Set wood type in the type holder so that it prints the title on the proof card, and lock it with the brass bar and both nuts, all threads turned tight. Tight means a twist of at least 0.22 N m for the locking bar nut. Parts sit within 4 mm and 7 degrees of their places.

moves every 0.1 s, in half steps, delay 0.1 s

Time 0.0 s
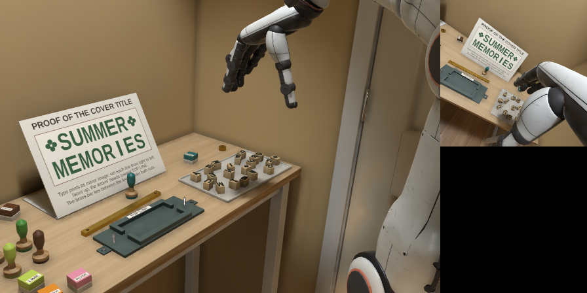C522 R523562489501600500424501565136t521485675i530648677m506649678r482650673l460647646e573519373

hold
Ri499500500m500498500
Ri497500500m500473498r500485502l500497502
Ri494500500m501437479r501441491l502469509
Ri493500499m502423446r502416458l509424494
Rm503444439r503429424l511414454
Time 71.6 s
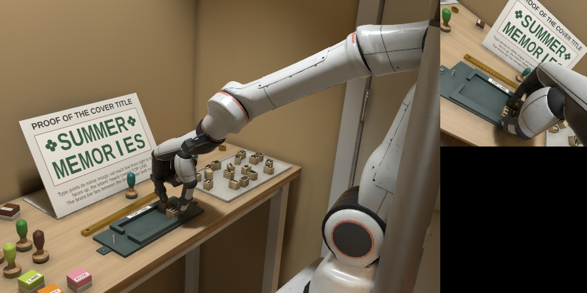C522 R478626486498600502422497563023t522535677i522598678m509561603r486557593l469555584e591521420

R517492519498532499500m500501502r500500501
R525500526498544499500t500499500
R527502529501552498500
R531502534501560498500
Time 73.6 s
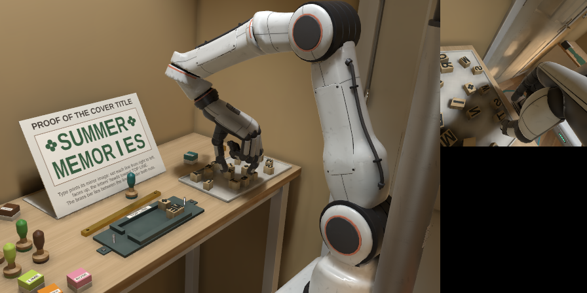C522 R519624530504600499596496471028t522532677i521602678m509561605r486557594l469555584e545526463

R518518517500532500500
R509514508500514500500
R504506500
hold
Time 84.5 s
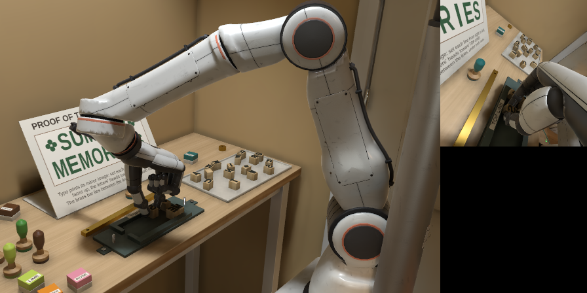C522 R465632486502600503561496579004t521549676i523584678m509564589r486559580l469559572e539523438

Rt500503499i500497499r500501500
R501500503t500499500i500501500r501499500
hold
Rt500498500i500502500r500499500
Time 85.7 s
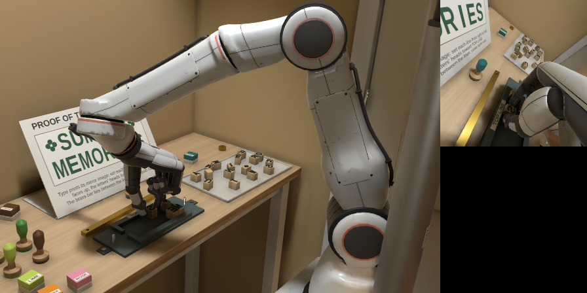C522 R465633486503600503561496579010t521545676i522589678m509562599r486557589l469556580e538523438

Rt500499500m500500503r499500503l500500502
R503488499m500500503l500500503
R503476499t500498500i499501500m500500503r500500501
R502464501t500493500i499507500m499500503
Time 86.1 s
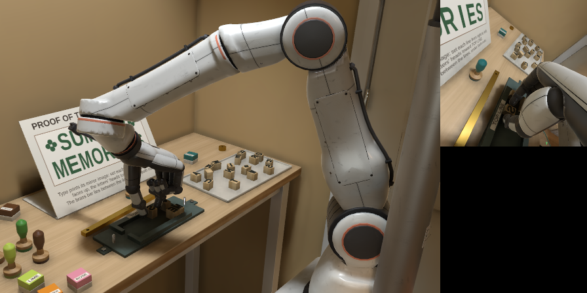C522 R465631486502600503561496579011t521544676i522589678m509562602r486557593l469556584e540523438

R503460502t500488500i499511500m499500503
R513468514500498500500t501490500l501500500
R525484528500496500500i500506500
R542496552500494500500
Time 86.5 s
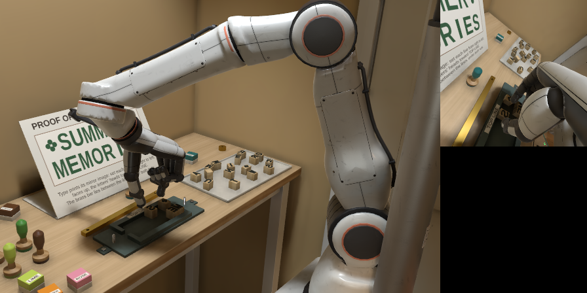C522 R467624488502600503560496580027t521533676i521600678m509562606r486557594l470556585e544521438

R558500572502490501500
R568498583502488501500
R572498587502488501500
R575498591503488499500
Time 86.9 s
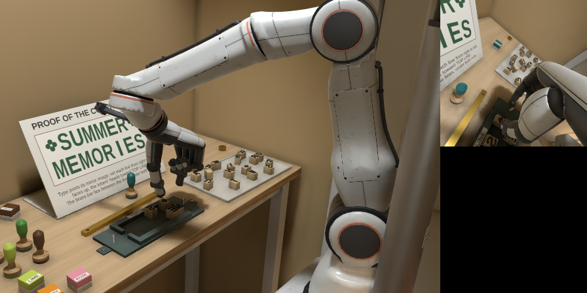C522 R477624502502600503555497584028t521532676i522601678m509562606r486557594l470556585e552520438

R575498591503488499500
R566502579504488500500
R555508566504490500500
R537512544
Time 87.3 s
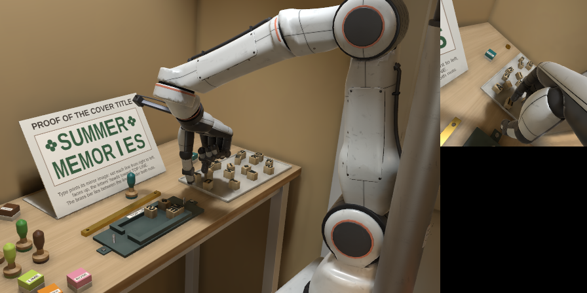C522 R494625522501600502545497589028t521532676i522601678m509562606r486557594l470556585e562518437

R519514523504498498500
R508512507
R502506501503500499500
hold
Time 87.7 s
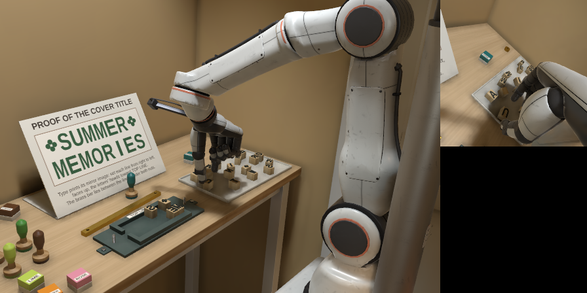C522 R498627527502600503543496590028t522532676i522601678m509562606r486557594l470556585e562518438

hold
hold
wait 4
R503506499500504500500t500504500i500496500
R504514500500508500500t500505500i500495500
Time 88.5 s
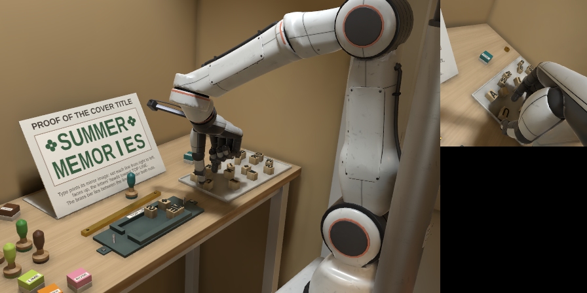C522 R498628527502600504544496590028t522532676i522601678m509562606r486557594l470556585e561518438

R504520500500508500500
R502520501500506500500t500504500i500495500
R500518500t500499500i500499500
R500512500t500503500i500496499m500500499r500500499l500500499
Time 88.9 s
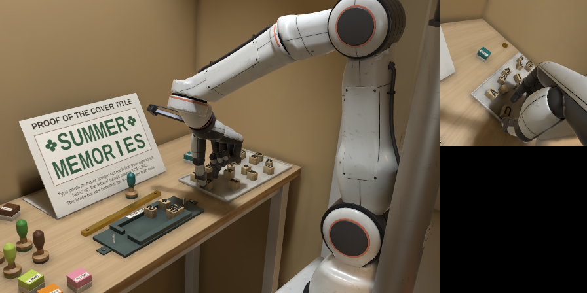C522 R498632527502600504549496587021t522537676i522597678m509561605r486557594l470556585e559519440

R503506499t499500500i499498500m500501500r501500500l501500500
Rt500501500r500500499l501500500
Rt500504499i500495499m500500498r500500498l500500498
Rt500504500i500496500m500500501r499500500l500500501
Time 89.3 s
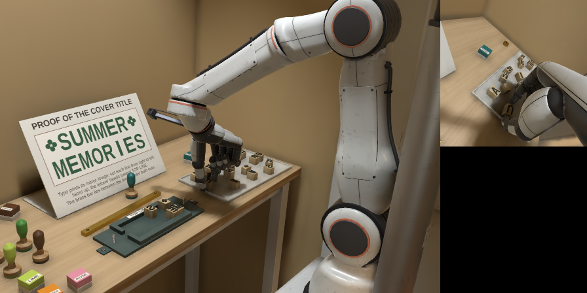C522 R498633527502600504549496587019t521538676i522594678m509562605r486557593l470555584e558519441

Ri500495500m500500501r500500501l500500501
Rt500502501
Rt500503500i500495500
Rt500504500i500495500
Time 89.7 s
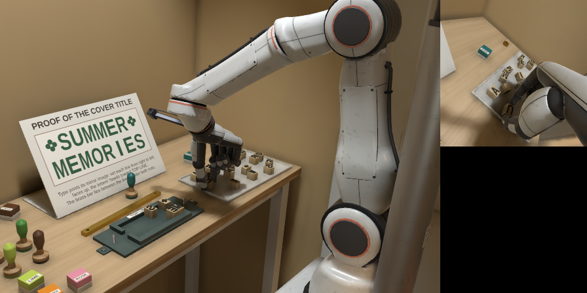C522 R498633527502600504549496587012t522542677i522589678m509562605r486557594l470555585e558519441

Rt500501500i500498500
Rt500503499i500496498m500500499r500500499l500500499
Rt500507498i501493497m500500496r500501496l500501497
Rt501510497i502491497m500499495r500500496l501500496
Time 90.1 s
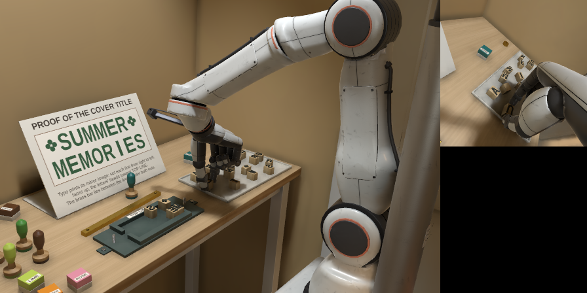C522 R498633527502600504549496587011t522543677i522587678m509562605r486557594l470555585e558519441

Rt501511497i501492498m500500495r500500496l501501496
Rm500500495r500500496l501501496
Rt501509498m500500496r500500496
Rm500500496r500501496l501501497
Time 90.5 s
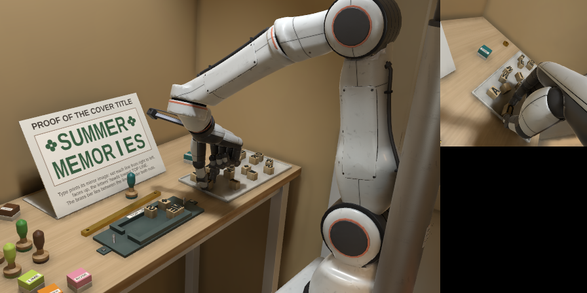C522 R498633527502600504549496587009t522544676i522587678m509562599r486557588l470557580e558519441

R500496500m500500496r500501496l500501497
R500486500
R501472498m500500496r499501496l500501497
R501458498500502500500t500509498m500500496l500501497
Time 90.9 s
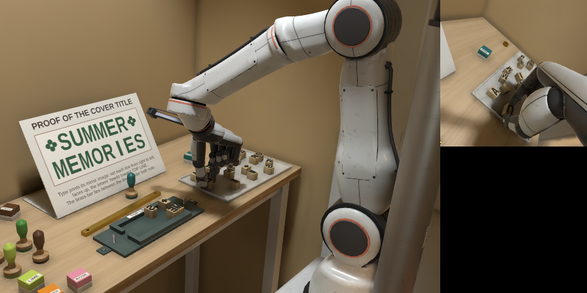C522 R498631527502600504549496587009t522544676i522587678m509562594r486558583l470558576e559518440

R497454494500506500500
R484470479500522500500m500501497r500502498l500501498
R471488463500540500500
R456498445498560499500
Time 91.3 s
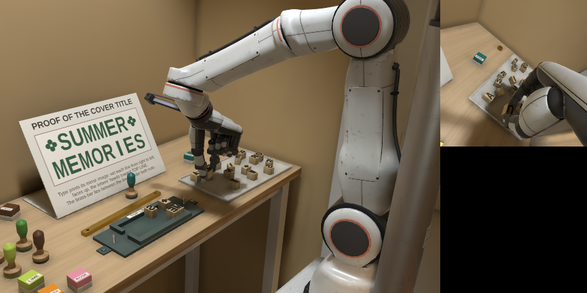C522 R496624523502600504559495581010t521544676i522587678m509563590r486560580l469560573e557519440

R446500433496574500500
R440504427496580500500
R440504424496582500500
R438502423496584500500
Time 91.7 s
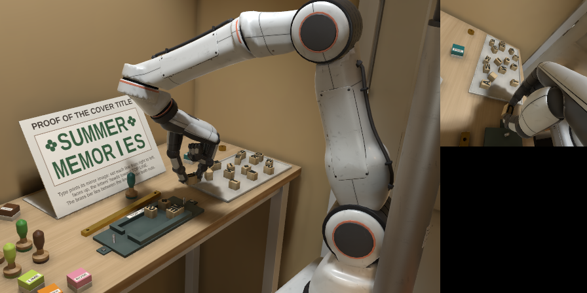C522 R484623509503600503593496537010t521544676i522587678m509563589r486560580l469560572e537525448

R440502424496584500500
R441502425495584501500
R443502426495580501500
R450502435495572501500
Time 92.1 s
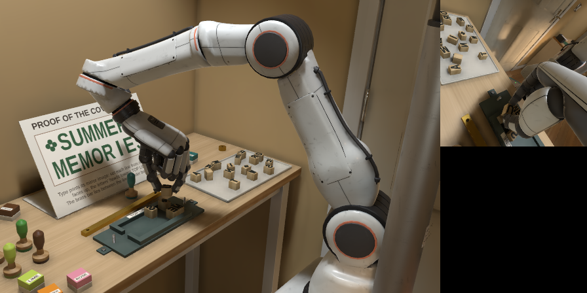C522 R472623494504600501598496482010t521544676i522587678m509563589r486560580l469560572e526532453

R463504449495556501500
R478504467496538502500
R490506485498518503500
R499504495497506505500
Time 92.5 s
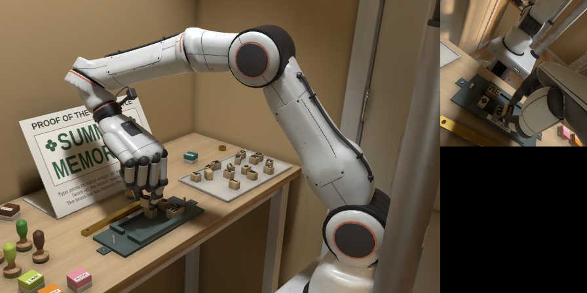C522 R463625482505600499580495441010t521544676i522587678m509563589r486560580l469560572e520536456

R501500498
hold
hold
R502502501500502500500
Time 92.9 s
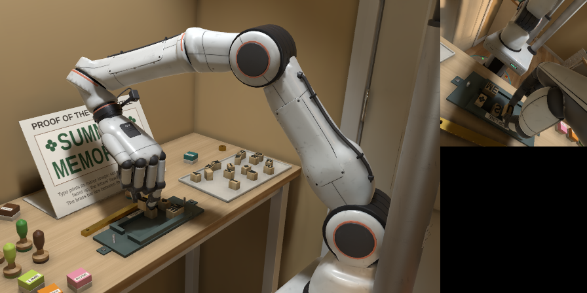C522 R462625482503600498580496440010t521544676i522587678m509563589r486560580l469560572e521536456

R501508498500504500500
R501514498
R502518501
R502518501
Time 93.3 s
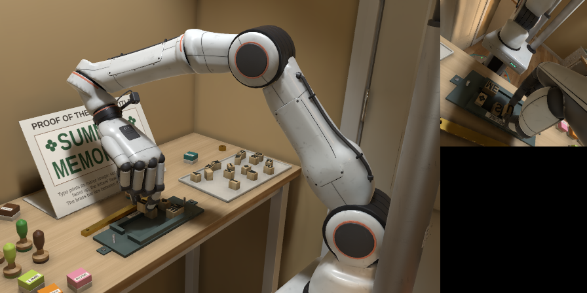C522 R462628482503600498579496438010t521544676i522587678m509563589r486560580l469560572e520537456

R503516499
R504508500500500500500
R505502503
R509500512
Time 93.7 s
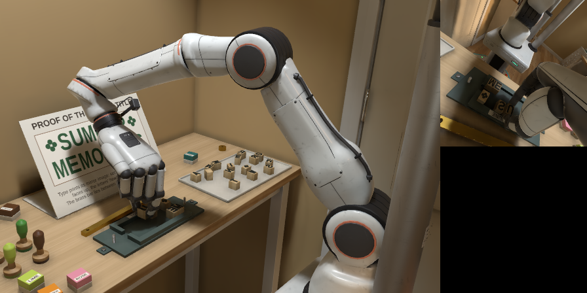C522 R462631482504600497579496438010t521544676i522587678m509563589r486560580l469560572e519537457

R513500517
R518500522
R518502524
R515502522
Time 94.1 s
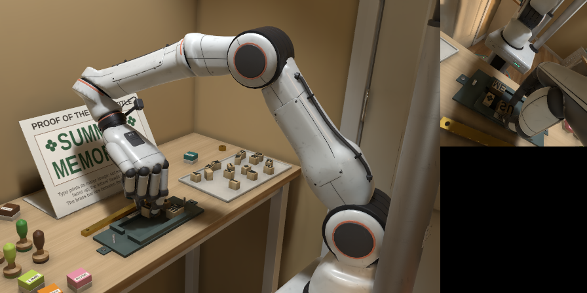C522 R465631486503600497579496438010t521544676i522587678m509563589r486560580l469560572e521537458

R510500515
R507500508
Rt501505499i501492498
R503502502t500502499i500497499
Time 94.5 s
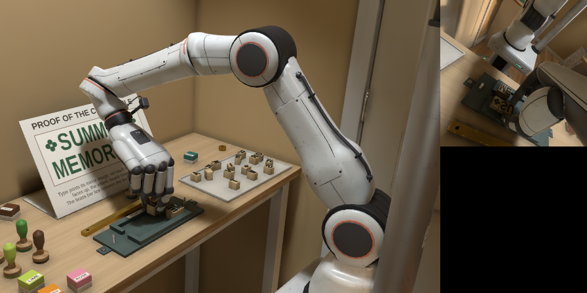C522 R466631488503600497579496438009t521545676i522588678m509563589r486560580l469560572e521537459

Rt500499500i500501500
Rt500498500i500501500
Ri500501500
Rt501496501i500501500
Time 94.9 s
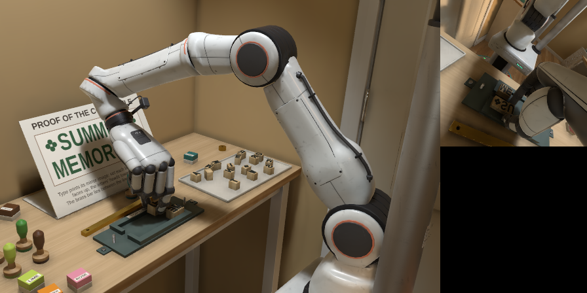C522 R467632488503600497579496438010t520545676i522590678m509563589r486560580l469560572e521537459

Rt501495501i500502500
Rt501494500i500502499
Rt501495500m500500502r500499501l500499501
R501498498t500499500i500501500m500499507r500500505l501498505
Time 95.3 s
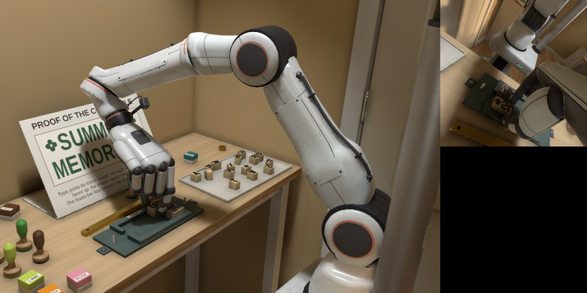C522 R467632489503600497579496438017t521540676i522592678m509563589r486560580l469560572e521537459

Rm500499506r500498505l500498504
Rm500499510r500498510l501497507
Rm500501506l500500505
Rm499501506r500499506l500501504
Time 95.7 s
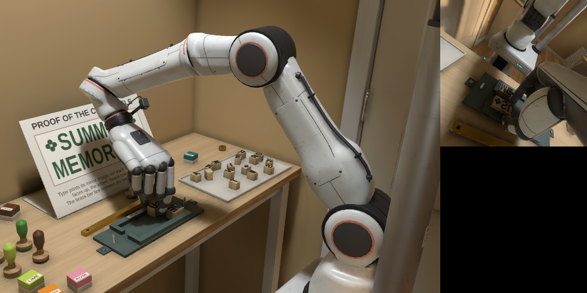C522 R466632488503600497579496438017t521540676i522594678m509562599r486557588l469556579e521537459

Rm499500503r500500503l500500502
R503496499m500500503r500500503l500500502
R503486499m500500503
R503476499t500497500i499503500m500500503l501500502
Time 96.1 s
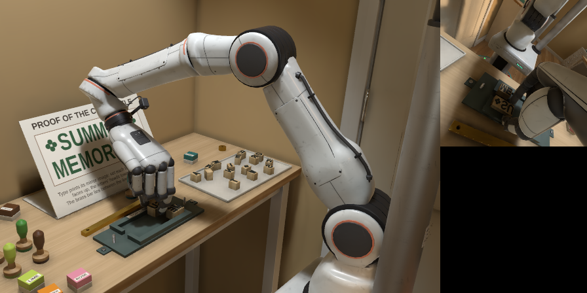C522 R466632488503600497579496438017t521540676i522594678m509562603r486557593l469557582e521537459

R502466501t500492500i499507500l501499501
R505464503500496500500
R514474512500484500500i500505500l501499501
R527490525497470501500
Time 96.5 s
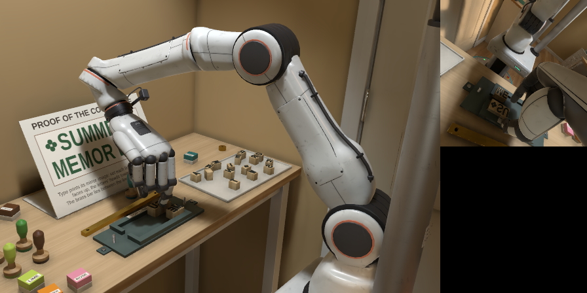C522 R467625489503600497579496439026t521533676i521599678m509562606r486557594l470556584e523535458

R542500540497450501500
R554500554497432501500
R561498562497422501500
R564500566498418499500
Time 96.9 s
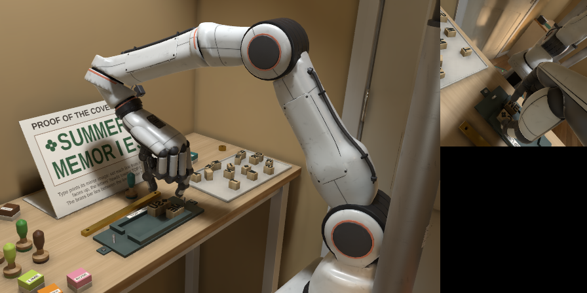C522 R475624497502600496596496472028t521532676i522601678m509562606r486557594l470556584e527532456

R565500567497416498500
R565498564498416496500
R566496565499416497500
R565496564499418497500
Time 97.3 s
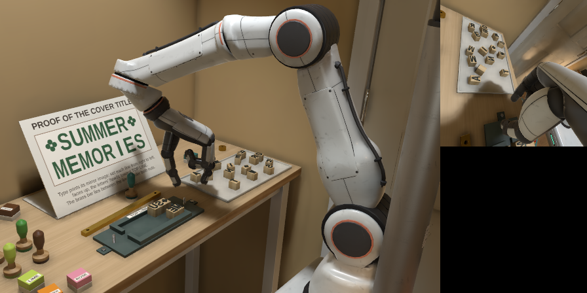C522 R490624513506600493591497542028t521532676i522601678m509562606r486557594l470556584e544523448

R564498566500418496500
R565498564502416497500
R564498562502418497500
R562496561505420496500
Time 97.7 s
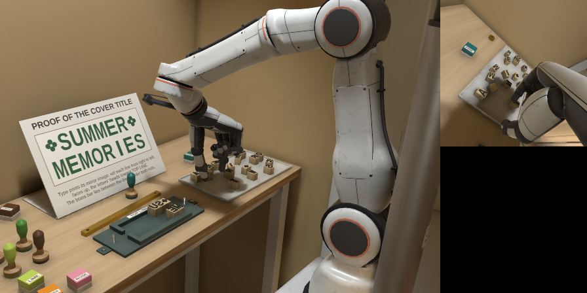C522 R505624527512599496548498588029t521532676i522601678m509562606r486557594l470556584e562518439

R559496559505422496500
R558498556505424496500
R551498548505436499500
R541496537504450500500
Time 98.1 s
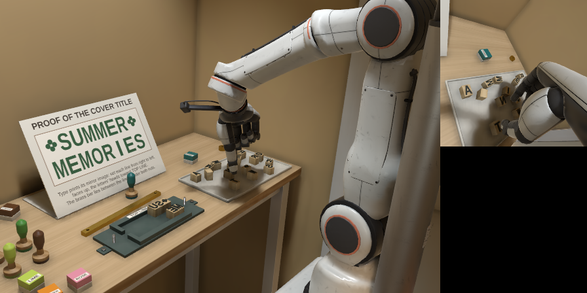C522 R516625539517599502498498600029t521532676i522601678m509562606r486557594l470556584e570518431

R535496531505458499500
R530496529507466499500
R526498524504472500500
R523498520503476499500
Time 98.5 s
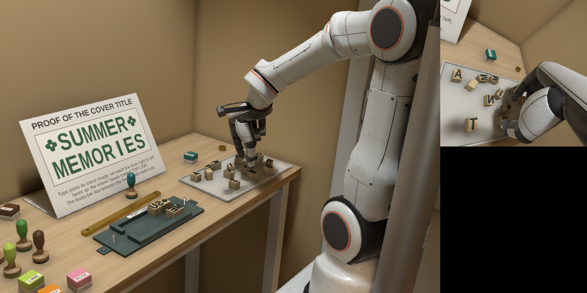C522 R524624547516598510462496592029t521532676i522601678m509562606r486557594l470556584e572518427

R521498519503476499500
R520498518502478501500
R520498518502480501500
R518500517503478499500
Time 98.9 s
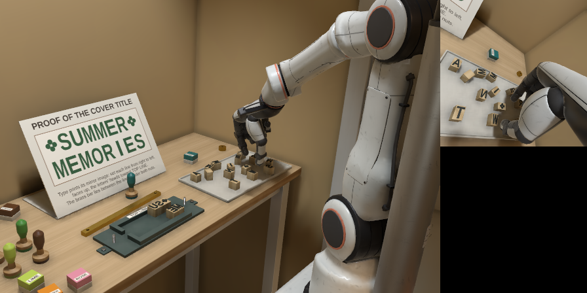C522 R528624551514598514446496584029t521532676i522601678m509562606r486557594l470556584e570518429

R520500518503478499500
R520498518503476499500
R521498519501474498500
R524500523501470498500
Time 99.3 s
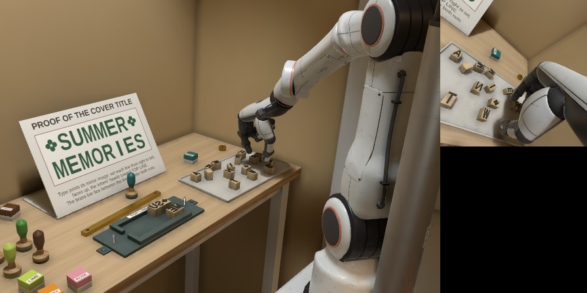C522 R532624555512598517434495575029t521532676i522601678m509562606r486557594l470556584e570518431

R527500525503466499500
R532500529503462499500
R535506531504460498500
R535514531504460498500
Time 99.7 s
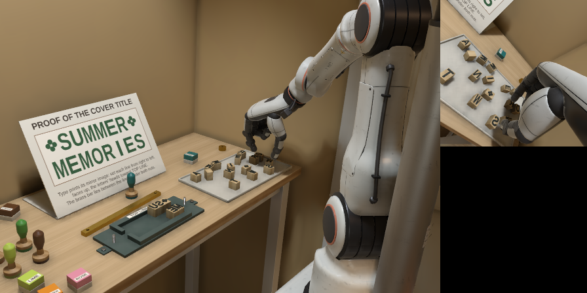C522 R537624560509597521417495555029t521532676i522601678m509562606r486557594l470556584e569518440

R524518523503472499500
R512516511500486500500
hold
hold
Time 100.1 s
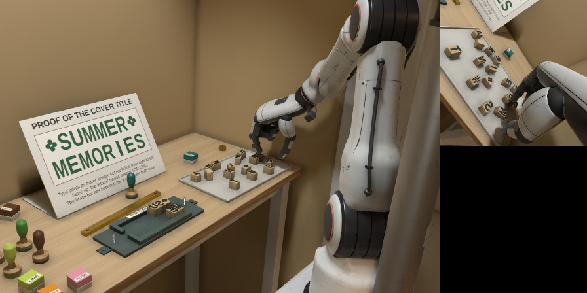C522 R542628566504597524407495535029t521532676i522601678m509562606r486557594l470556584e570520451

hold
hold
hold
R499500497
hold
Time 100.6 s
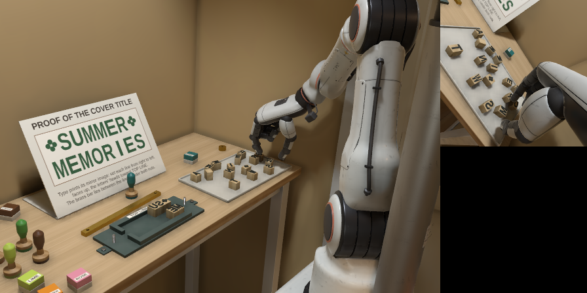C522 R542628566504597524407495536029t521532676i522601678m509562606r486557594l470556584e570520451

R499498497
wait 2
Rt500504500i500496499
R499500497t500510500i500490499
R499502497t500502500i500497500r500500499
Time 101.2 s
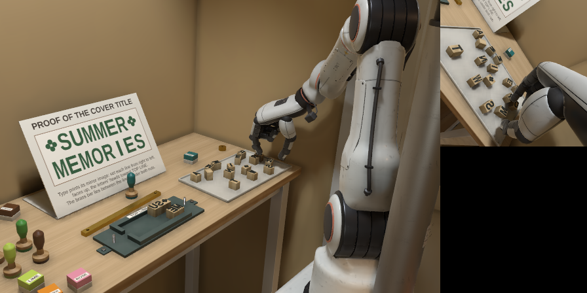C522 R542628565504597524407495536028t521533676i522600678m509562606r486557594l470556584e570519451

R499504497t500505499i500495499m500500497r500500497l500500498
R499504497t500502500i499498500m499500500r499500500l500499500
R500504500i499497500m500500501r500500501l500500501
R500504500t500502501i499498501
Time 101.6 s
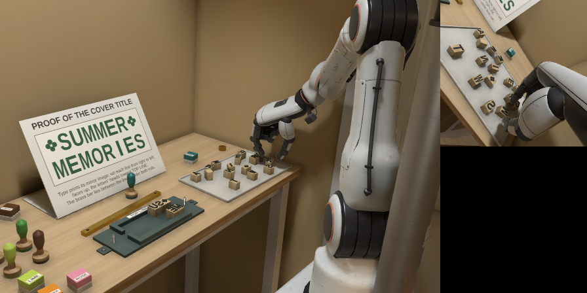C522 R542629565504597524407495536017t521540676i522593678m509562604r486557593l470555584e570520451

R500506500t500503500i500496500m500500501
R501506498m500500499r500500499l500500499
R501508498m499500500r499500500l501500500
R501514498t500502499i500497499m500500499r500500499
